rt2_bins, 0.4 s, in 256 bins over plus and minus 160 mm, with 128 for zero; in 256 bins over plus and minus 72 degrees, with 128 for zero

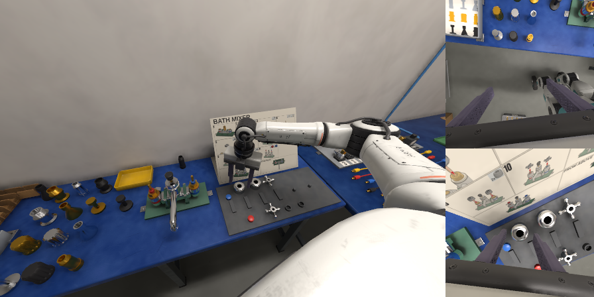R 444 -297 63, 0 0 -100, -76 -65 0, 64. L 320 360 311, 0 0 -100, 0 -100 0, 128. Base. Head -30 40. Camera 144 -42 572, 66 -38 -64, -50 -87 0

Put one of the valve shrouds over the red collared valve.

0 128 128 116 128 128 128 127 128 128 128 128 128 128 0 128 128 128 128 128
